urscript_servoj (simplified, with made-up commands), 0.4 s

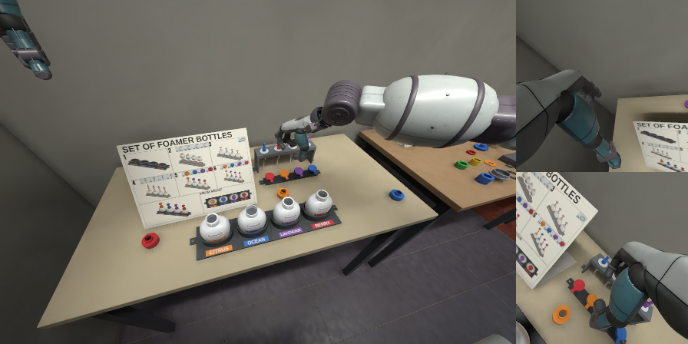R joints 121 70 -96 120 69 -54 37, 681 -261 187, 1 2 -100, 93 37 2, 31, tips 24 23 135, 24 93 137, 8 54 92. L joints -4 131 52 107 91 -83 79, 700 300 502, -1 0 -100, -85 -52 1, 119, tips 21 14 152, 30 -130 154, 6 -130 154. Torso joints 440. Base. Head -14 44. Camera 215 -20 579, 70 -18 -69, -25 -97 0
right: servoj([2.1065, 1.2141, -1.6788, 2.1007, 1.2021, -0.9436, 0.6440])
right: rq_move(189)
right: set_thumb([0.024, 0.023, 0.135])
right: set_index([0.024, 0.093, 0.137])
right: set_middle([0.008, 0.054, 0.092])
left: servoj([-0.0691, 2.2898, 0.9033, 1.8686, 1.5862, -1.4549, 1.3740])
left: rq_move(0)
left: set_thumb([0.021, 0.014, 0.152])
left: set_index([0.030, -0.130, 0.154])
left: set_middle([0.006, -0.130, 0.154])
set_torso([0.440])
set_base([0.000, 0.000, 0.0000])
set_head([-0.2512, 0.7608])

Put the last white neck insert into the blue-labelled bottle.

right: servoj([2.1324, 1.0672, -1.6618, 1.9262, 1.0394, -1.1864, 1.0917])
right: set_thumb([0.024, 0.022, 0.136])
right: set_index([0.024, 0.094, 0.137])
left: servoj([-0.0741, 2.2892, 0.9011, 1.8702, 1.5844, -1.4515, 1.3759])
set_torso([0.442])
set_base([0.000, 0.000, 0.0001])
